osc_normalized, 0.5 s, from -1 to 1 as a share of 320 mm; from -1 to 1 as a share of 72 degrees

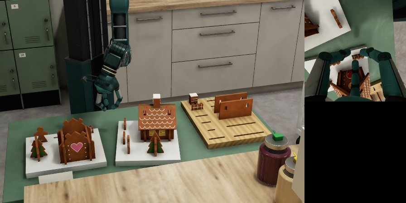R 205 -278 142, -12 13 -98, 11 99 11, 27, tips 0 -21 153, 19 11 152, -19 11 152. Base. Camera 1235 -1546 1030, -47 74 -47, 84 53 -1

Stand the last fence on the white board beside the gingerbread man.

[0.252, 0.354, 0.039, 0.011, -0.017, 0.227, 0.64, 0.000, 0.000, 0.000, 0.000, 0.000, 0.000, 0.000, 0.000, 0.000, 0.000, 0.000, 0.000]
